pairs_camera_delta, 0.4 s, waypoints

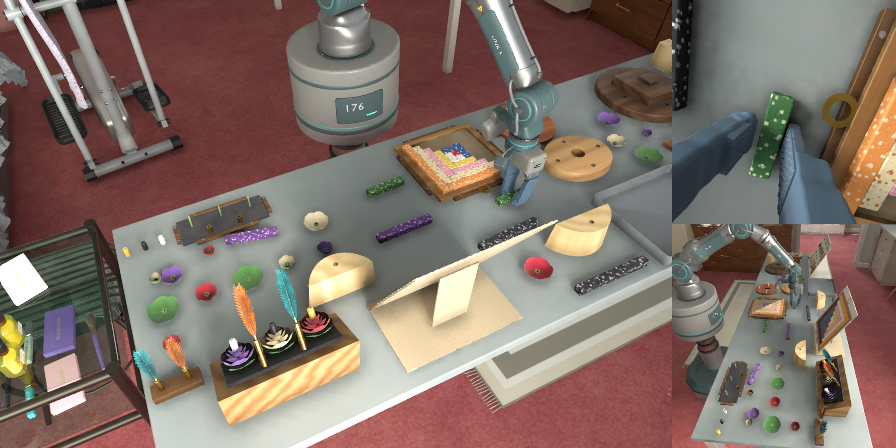R 414 -77 1211, 5 69 72, -42 -64 64, 27. Base. Camera 860, -5 -68 -73

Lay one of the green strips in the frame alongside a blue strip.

position x=+0 y=+0 z=+0 rotation rx=-0.1 ry=+0.0 rz=+0.0 grip=-14
